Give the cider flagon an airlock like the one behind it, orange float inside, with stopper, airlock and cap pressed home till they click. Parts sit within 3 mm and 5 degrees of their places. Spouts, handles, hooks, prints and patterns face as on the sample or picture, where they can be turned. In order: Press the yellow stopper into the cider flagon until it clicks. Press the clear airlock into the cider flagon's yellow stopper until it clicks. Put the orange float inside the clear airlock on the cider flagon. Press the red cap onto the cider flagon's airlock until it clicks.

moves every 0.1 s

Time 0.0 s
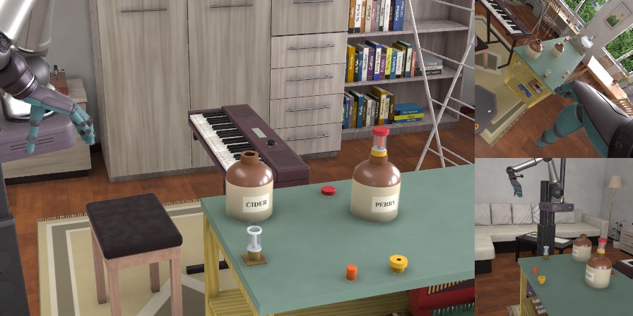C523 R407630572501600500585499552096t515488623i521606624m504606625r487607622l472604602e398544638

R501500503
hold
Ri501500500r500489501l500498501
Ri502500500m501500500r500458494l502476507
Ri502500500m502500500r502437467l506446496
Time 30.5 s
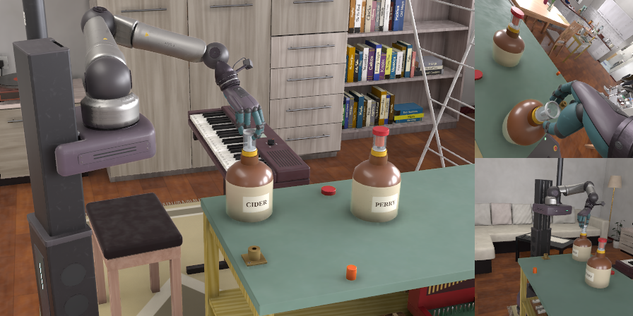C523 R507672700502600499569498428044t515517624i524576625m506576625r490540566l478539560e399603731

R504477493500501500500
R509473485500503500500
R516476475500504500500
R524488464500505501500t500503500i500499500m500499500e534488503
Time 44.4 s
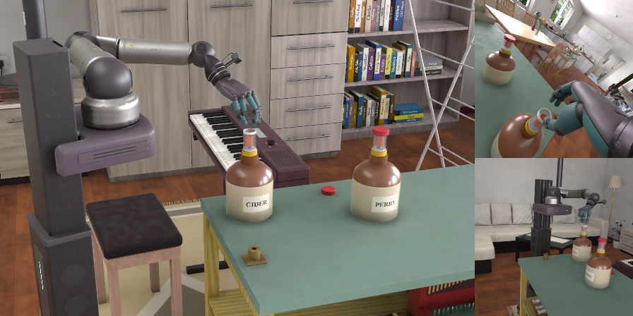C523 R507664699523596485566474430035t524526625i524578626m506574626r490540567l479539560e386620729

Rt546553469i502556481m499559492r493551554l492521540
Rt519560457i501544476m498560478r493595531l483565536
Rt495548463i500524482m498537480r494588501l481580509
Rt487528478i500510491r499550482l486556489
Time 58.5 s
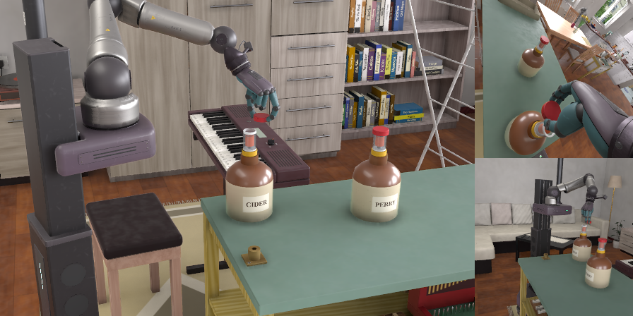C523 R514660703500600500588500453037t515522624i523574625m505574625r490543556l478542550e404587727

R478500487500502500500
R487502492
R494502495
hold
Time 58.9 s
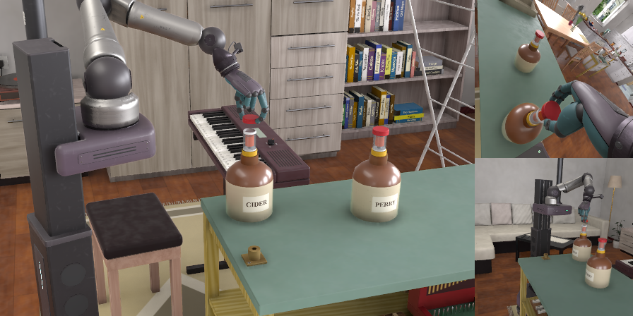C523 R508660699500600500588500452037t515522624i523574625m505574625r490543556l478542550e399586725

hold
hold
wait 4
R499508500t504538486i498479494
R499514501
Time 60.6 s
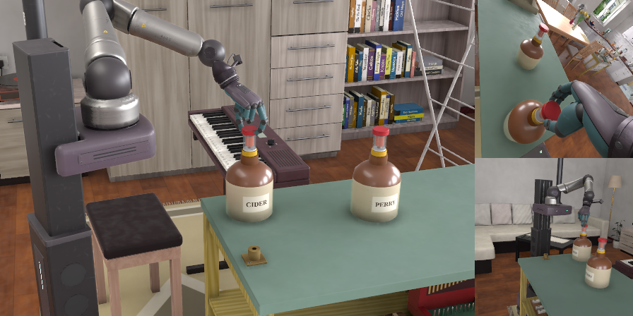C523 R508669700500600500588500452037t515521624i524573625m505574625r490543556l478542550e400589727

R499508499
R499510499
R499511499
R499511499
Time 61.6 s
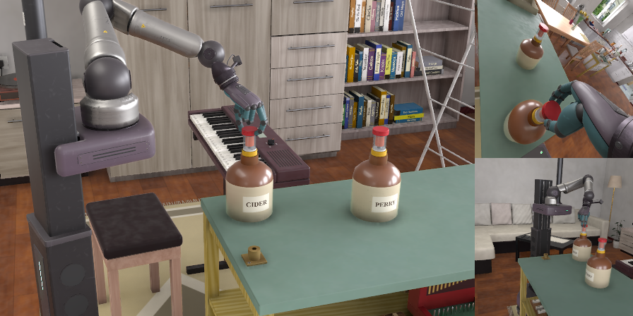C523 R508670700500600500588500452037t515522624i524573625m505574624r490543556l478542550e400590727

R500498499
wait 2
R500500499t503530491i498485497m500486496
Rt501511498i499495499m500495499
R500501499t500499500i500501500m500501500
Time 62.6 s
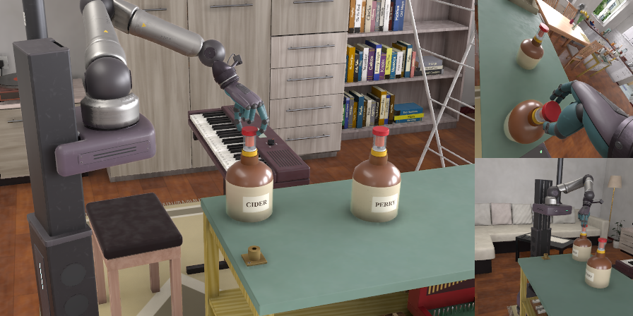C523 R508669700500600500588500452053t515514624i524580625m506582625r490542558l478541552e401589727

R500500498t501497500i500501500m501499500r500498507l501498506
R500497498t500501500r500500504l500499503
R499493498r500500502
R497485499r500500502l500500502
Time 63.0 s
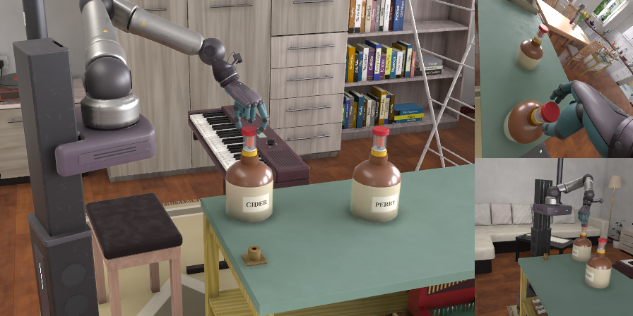C523 R508668700500600500588500452052t515513624i524580625m506580625r490541562l478540556e400589727

R495479501
R490475504r500500502e479497493
R486474507r500500502l501500502
R483478508
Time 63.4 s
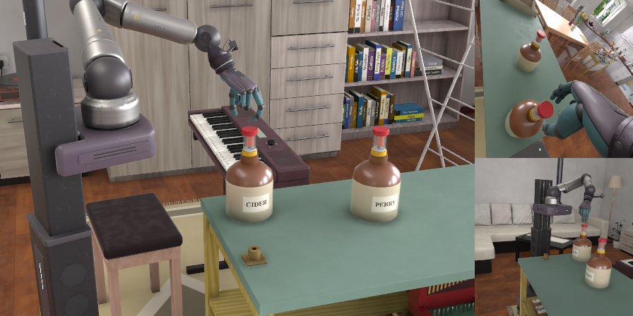C523 R504658702500600500588500452052t515513624i524580625m506580625r490541565l479539559e394587725

R482484508r500499501
R486491506
R491495503
R496499501
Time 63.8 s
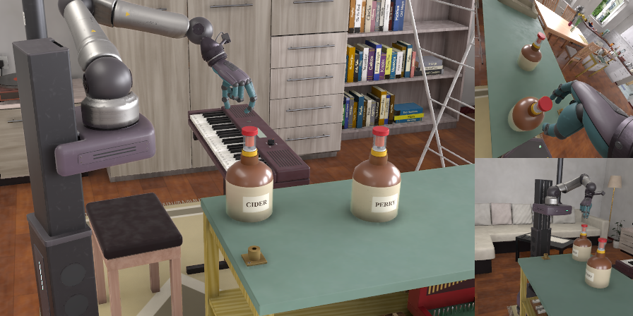C523 R499654705500600500588500452052t515513624i524580625m506580625r490540566l479539560e387588722

R498500499
hold
hold
R500501499
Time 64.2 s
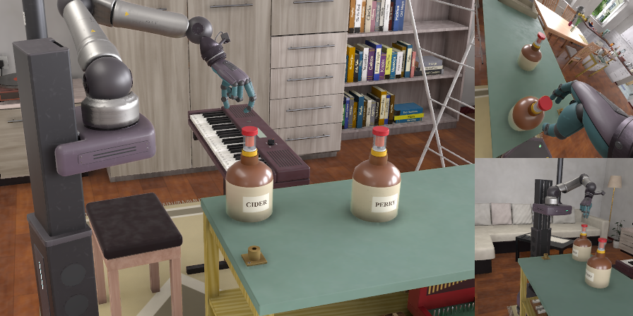C523 R499654705500600500588500452052t515513624i524580625m506580625r490540566l479539560e387588722

hold
hold
hold
hold
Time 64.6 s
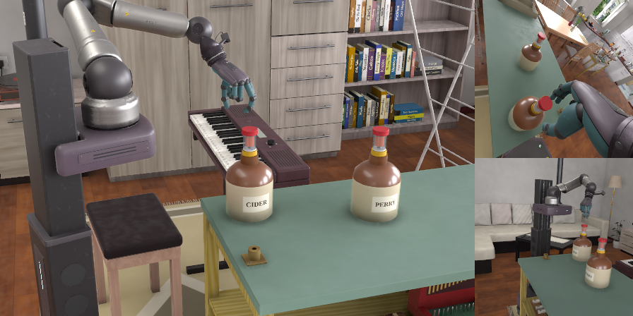C523 R499654705500600500588500452052t515513624i524580625m506580625r490540566l479539560e387588722

done
